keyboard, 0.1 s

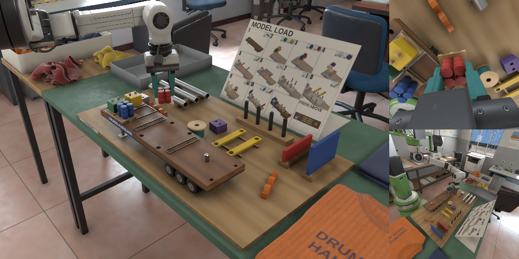R -103 474 1023, 1 100 1, 98 -1 20, 39. Base. Camera 606, -1 51 86, 100 2 0

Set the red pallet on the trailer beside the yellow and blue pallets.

> a9 r1 s3 q4 x39
